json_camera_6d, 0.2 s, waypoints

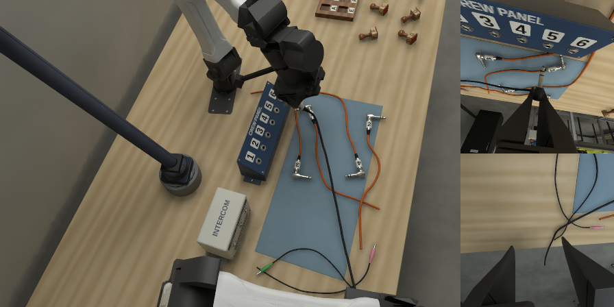R 198 304 643, 20 41 89, 19 -91 38, 75. L 152 -121 882, 54 51 68, 34 -86 37, 12. Camera 855, -16 -44 -88
{"right": {"position": [0.198, 0.304, 0.643], "rotation": [-0.963, -0.091, 0.255, 0.185, -0.908, 0.376], "gripper": 0.075}, "left": {"position": [0.152, -0.121, 0.882], "rotation": [-0.772, -0.030, 0.635, 0.341, -0.862, 0.375], "gripper": 0.012}}

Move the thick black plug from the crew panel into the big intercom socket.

{"right": {"position": [0.198, 0.304, 0.643], "rotation": [-0.963, -0.091, 0.255, 0.185, -0.908, 0.376], "gripper": 0.075}, "left": {"position": [0.153, -0.118, 0.877], "rotation": [-0.782, -0.040, 0.622, 0.350, -0.854, 0.384], "gripper": 0.002}}
